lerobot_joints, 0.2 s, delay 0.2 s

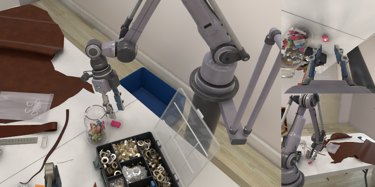R joints 3 38 156 15 107 33, 339 43 65, -28 26 -92, -56 -82 -7, 40. Camera 339 789 912, -8 -69 -71, -100 6 5
{"j1.pos": 2.7, "j2.pos": 37.6, "j3.pos": 156.3, "j4.pos": 15.2, "j5.pos": 106.9, "j6.pos": 33.2, "grip.pos": 38}

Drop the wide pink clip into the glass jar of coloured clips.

{"j1.pos": 2.1, "j2.pos": 39.7, "j3.pos": 157.9, "j4.pos": 15.2, "j5.pos": 106.9, "j6.pos": 33.4, "grip.pos": 38}
